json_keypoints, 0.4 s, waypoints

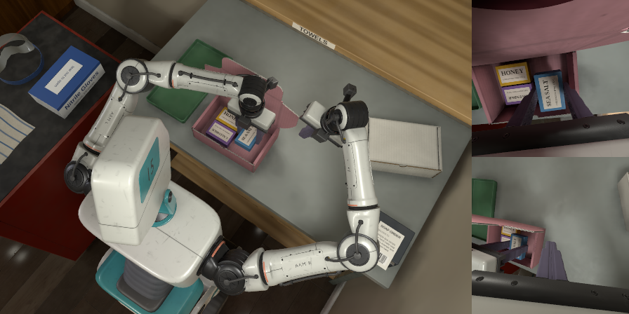R 477 -206 172, 10 34 -93, 3 -94 -34, 0. L 426 -57 86, 0 0 -100, -1 -100 0, 56. Base. Camera -35 -298 1204, 31 20 -93, 53 -85 0
{"right": {"points": [464.9, -247.1, 284.6, 477.0, -196.8, 175.9, 477.6, -215.6, 169.1]}, "left": {"points": [425.6, -57.0, 205.6, 425.4, -95.0, 85.6, 426.1, -19.3, 85.5]}, "base": [0.0, 0.0, 0.000]}

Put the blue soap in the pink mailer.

{"right": {"points": [464.4, -247.5, 284.8, 476.5, -195.1, 176.8, 477.2, -217.9, 168.6]}, "left": {"points": [427.9, -57.1, 152.7, 427.6, -93.7, 32.8, 428.2, -21.1, 32.6]}}
